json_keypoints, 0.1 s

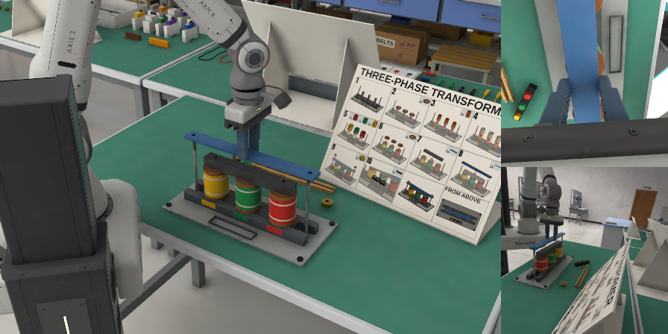R 118 -377 979, 0 0 -100, -73 69 0, 32. Base. Camera -971 -178 1620, 84 -16 -52, -18 -98 0
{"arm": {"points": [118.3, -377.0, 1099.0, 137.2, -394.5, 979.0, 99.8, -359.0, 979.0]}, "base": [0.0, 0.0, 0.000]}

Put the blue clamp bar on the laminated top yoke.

{"arm": {"points": [118.3, -376.5, 1097.4, 133.1, -390.5, 977.4, 103.9, -361.9, 977.4]}}
